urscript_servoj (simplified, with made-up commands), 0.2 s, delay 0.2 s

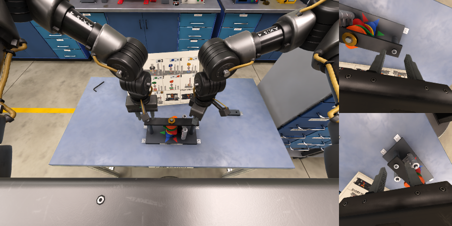R joints 103 16 -111 123 -69 2 135, 412 -121 1029, 0 0 -100, -87 50 0, 45. L joints 115 7 -127 122 -49 5 -159, 416 102 1031, 0 0 -100, -6 100 0, 45. Torso joints 840. Base. Head 0 57. Camera 121 0 1522, 54 0 -84, 0 -100 0
right: servoj([1.8053, 0.2793, -1.9430, 2.1511, -1.1968, 0.0298, 2.3578])
right: rq_move(151)
left: servoj([1.9992, 0.1275, -2.2220, 2.1268, -0.8637, 0.0831, -2.7709])
left: rq_move(150)
set_torso([0.840])
set_base([0.000, 0.000, 0.0000])
set_head([0.0017, 1.0003])

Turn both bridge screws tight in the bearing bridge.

right: servoj([1.9040, 0.4482, -1.9449, 2.2449, -1.2138, 0.1008, 2.0059])
right: rq_move(116)
left: servoj([2.0870, 0.3029, -2.2197, 2.2233, -0.9099, 0.1284, -2.5796])
left: rq_move(115)
set_torso([0.841])
set_base([0.000, 0.000, -0.0002])
set_head([0.0027, 0.9999])
